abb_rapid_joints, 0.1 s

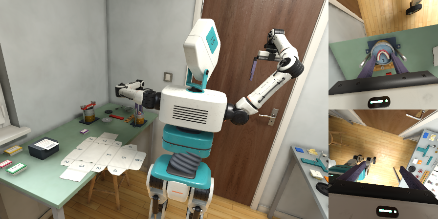R joints 1 146 20 74 -35 115 -172, 330 -385 1358, 0 0 -100, 0 -100 0, 128. L joints 77 60 -78 67 83 -88 -91, 519 484 909, 0 0 -100, -99 13 0, 58. Torso joints 390. Base. Camera -908 -50 1566, 91 19 -38, 24 -97 9
T_ROB_R: MoveAbsJ [0.6,145.8,20.4,74.1,-35.3,115.1,-172.1], vmax, fine, tool0;
T_ROB_R: g_MoveTo 128.0;
T_ROB_L: MoveAbsJ [76.7,59.8,-77.7,67.3,83.3,-88.1,-90.8], vmax, fine, tool0;
T_ROB_L: g_MoveTo 57.8;
Set_torso [390.0];
Set_base [0.0,0.0,0.0];

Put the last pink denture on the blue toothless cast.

T_ROB_L: MoveAbsJ [77.3,60.2,-77.4,67.9,83.3,-88.8,-90.6], vmax, fine, tool0;
T_ROB_L: g_MoveTo 66.8;
